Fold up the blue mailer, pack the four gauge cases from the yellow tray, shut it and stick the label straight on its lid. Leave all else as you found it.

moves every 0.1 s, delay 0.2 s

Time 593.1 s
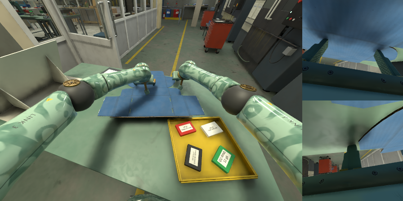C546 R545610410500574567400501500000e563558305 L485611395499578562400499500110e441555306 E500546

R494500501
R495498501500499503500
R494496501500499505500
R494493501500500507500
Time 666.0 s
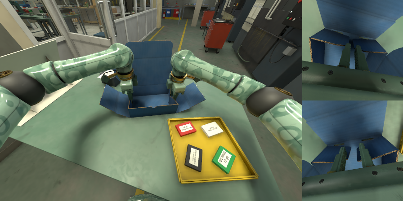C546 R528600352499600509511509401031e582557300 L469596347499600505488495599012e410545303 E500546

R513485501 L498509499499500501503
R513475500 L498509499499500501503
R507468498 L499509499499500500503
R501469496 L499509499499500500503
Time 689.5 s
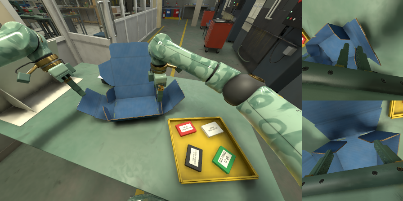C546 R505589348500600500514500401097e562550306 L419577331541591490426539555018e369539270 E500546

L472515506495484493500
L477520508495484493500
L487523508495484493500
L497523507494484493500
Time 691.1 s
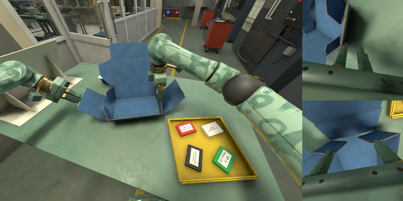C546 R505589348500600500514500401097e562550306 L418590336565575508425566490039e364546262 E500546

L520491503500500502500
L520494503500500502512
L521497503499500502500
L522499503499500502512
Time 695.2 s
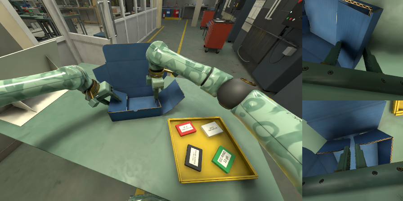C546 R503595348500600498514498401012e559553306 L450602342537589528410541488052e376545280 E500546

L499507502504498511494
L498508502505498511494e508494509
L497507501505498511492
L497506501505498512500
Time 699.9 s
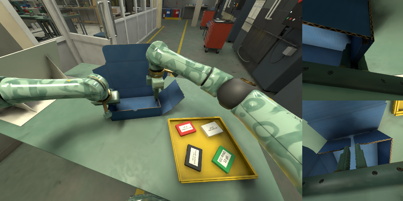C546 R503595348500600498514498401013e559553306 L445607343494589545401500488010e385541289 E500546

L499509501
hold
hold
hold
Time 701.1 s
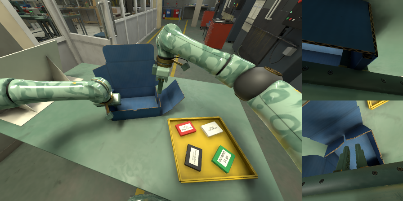C546 R508580343487598488478485404015e570543306 L445610344493590544401497489010e386543290 E500546

R527489504494516505500
R528493506494516505500
R529495506493516504500 L499514502
R529497507493517504500 L499510502
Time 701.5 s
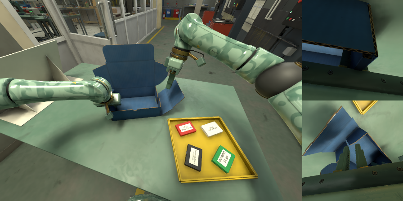C546 R520574343476596483457474414015e581540303 L445610344493590543401497489010e386543290 E500546

R529499508494517504500 L499506502502499500500
R529501508494517504500 L499502502503499498500
R527504508494516505500 L499501502503500498500
R525509510494516505500
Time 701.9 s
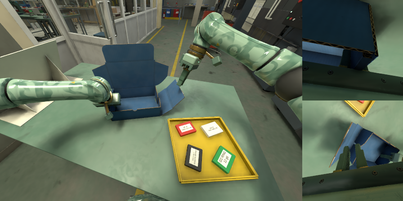C546 R532573346465592482438463430015e591540298 L444610343494590543401499488010e385543289 E500546

R522515511494517504500
R518519511494517504500
R510521509494516504500
R501521507495516504500
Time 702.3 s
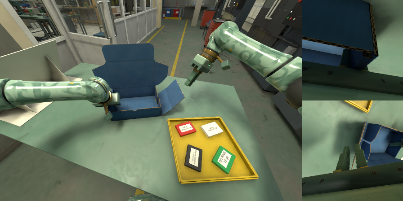C546 R542579350454587483426452452015e597545295 L445610343495590544401500488009e385543289 E500546

R493520504495517504500
R488518501494517505500
R484515499494516505500
R482511498495515504500
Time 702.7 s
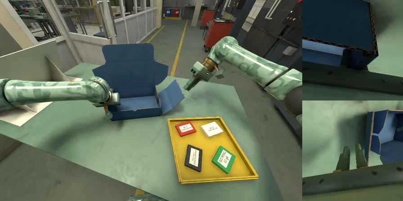C546 R540588352445582489421444476015e599551293 L445610343495590544401500488009e385543289 E500546

R488506499497510502500
hold
hold
hold
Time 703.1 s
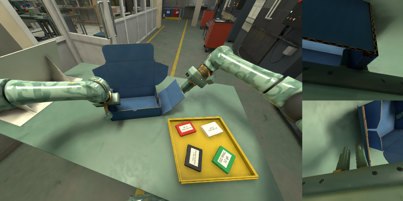C546 R535591352440580493421440491015e600554291 L445610343495590544401500488009e385543289 E500546

R487492498500500501513
R476484497500500502525
R475485497
R479491497500500500512
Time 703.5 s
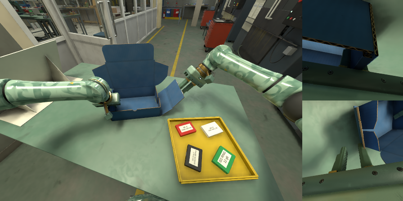C546 R532589352439579493421439491038e600553292 L444610343495590544401500488009e385543289 E500546

R481494498
R481496498500500500512
R477500497500500499500
R474502496500500499515
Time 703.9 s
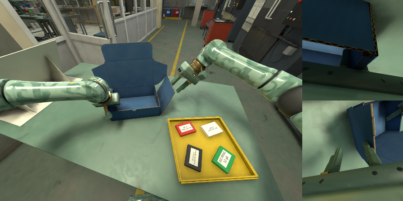C546 R523584351439579494421439491060e596551295 L444610343496590544401501488010e384543288 E500546

R473506495
R479507497
R488504498
R495503499
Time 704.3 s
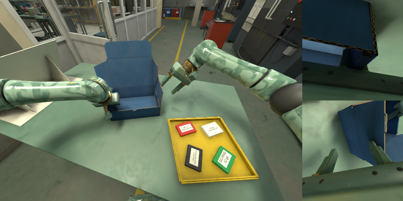C546 R514585350440580494421439492075e592552297 L444610343494590544401499488010e385543289 E500546

hold
hold
R510500501500499499490
R522498503500499499475
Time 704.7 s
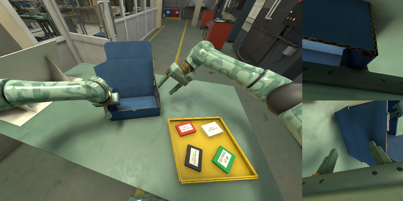C546 R513585350439579494421439492075e591552297 L444610343494590544401499488010e385543289 E500546

R530499504
R531502503500500499485
R529506503
R526510503500500500486
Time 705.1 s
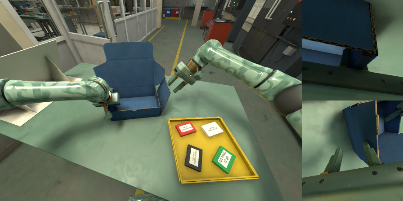C546 R524585351440580493421440491035e596552294 L444610343495590544401500489010e385543288 E500546

R521512503
R516510501501500500497
R515498499507500497500
R515483498513500495500
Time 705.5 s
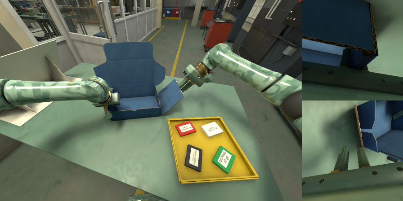C546 R533590352440580494421440491018e600554292 L444610343495590544401500489009e385543288 E500546

R511474497515501494500
R506473497515501494495
R500473497516500494500
R494473497516500494500
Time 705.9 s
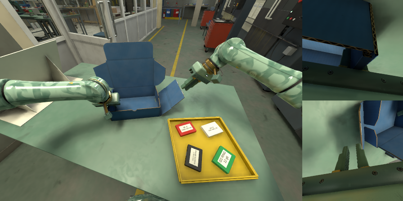C546 R538580351447584512416450480013e608549286 L444610343495590544401500489009e385543288 E500546

R487476497515501494500
R481481498515501494496
R476489498516500494500
R473496498516501494500
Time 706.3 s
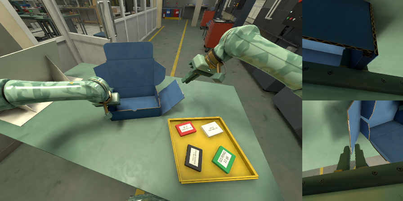C546 R534571349455584530412463471007e610546285 L444610343495590544401500489009e385543289 E500546

R472502498515501494500
R473505498515500494500
R474509498516500494500
R476513499516501494493
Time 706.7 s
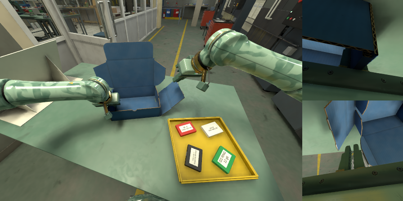C546 R521570348464577552408481465007e605545289 L444610343495590544401500489009e385543288 E500546

R480518501516501495500
R486521502515500495500
R493514501509500497500
hold
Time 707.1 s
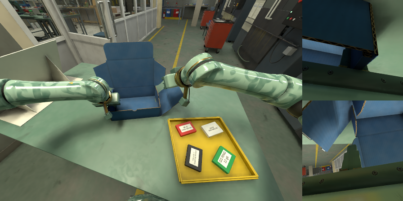C546 R513578349471566569407498463000e598552293 L444610343495590544401500489009e385543288 E500546

hold
hold
hold
R499502508497504498500
R498504515493507497500
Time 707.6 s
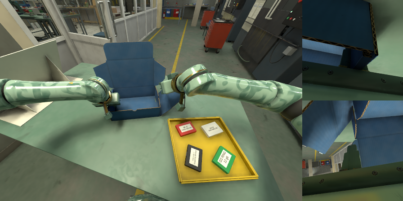C546 R512579349472564571407500463000e598553293 L444610343495590544401500489009e385543288 E500546

R496504517491508497500
R497504517492508497500
R500502517495505498500
R502500517
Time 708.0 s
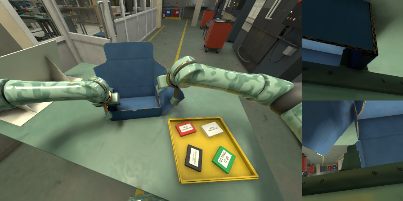C546 R511581355481572567404500473000e592551297 L444610343495590544401500489009e385543288 E500546

R504499516
R505499516
R505501516
R503502516
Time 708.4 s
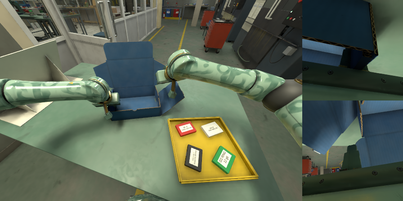C546 R513581363484574565403500475000e587550299 L444610343495590544401500488009e385543288 E500546

R502503516
R501504516
R499505515
R497505514
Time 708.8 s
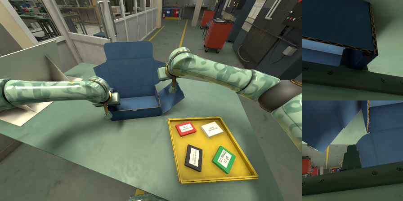C546 R514582370484575565403500475000e585551300 L444610343495590544401500488009e385543289 E500546

R497504512
R497503509
R497503507
R496502506
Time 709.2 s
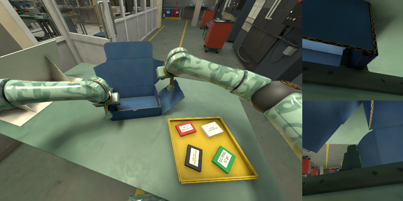C546 R512584375484574565403500475000e582552301 L444610343495590544401500488009e385543289 E500546

R495501504
R495500503
hold
hold
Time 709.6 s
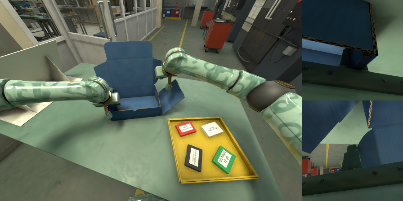C546 R511585378484574565403500475000e579553302 L444609343495590544401500488009e385543289 E500546

hold
R505497491
R510494482
R510492477
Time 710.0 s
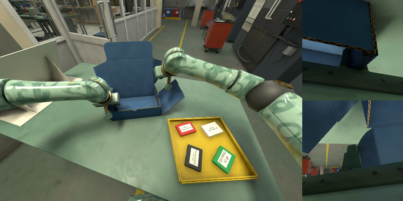C546 R511585377484574565403500475000e579553302 L444609343495590544401500488009e385543288 E500546

R507491476499500501510
R507487477494499504506
R510483480489498507500
R515483481486498509505
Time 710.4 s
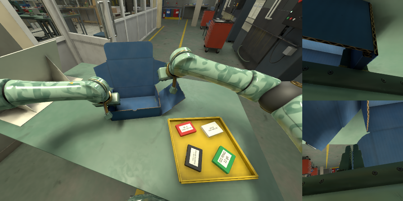C546 R514581367482575564403498475010e587552299 L444609343495590544401500488009e385543289 E500546

R519485482486498509507
R523488485486498509500
R526491488486497509500
R528495490486497509500
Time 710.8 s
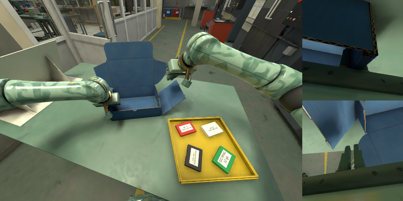C546 R522574358469583546406479474008e598547294 L444610343495590544401500488009e385543289 E500546

R529499491486498509505
R528505493486498509500
R526510494486498509500
R524516496486498509500
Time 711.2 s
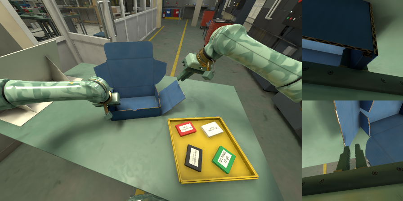C546 R534573354455585527411461477013e606548288 L444609343495590544401500489009e385543288 E500546

R520520498487497509500
R511523499488498508500
R502523499490498506503
R493520499491498505500
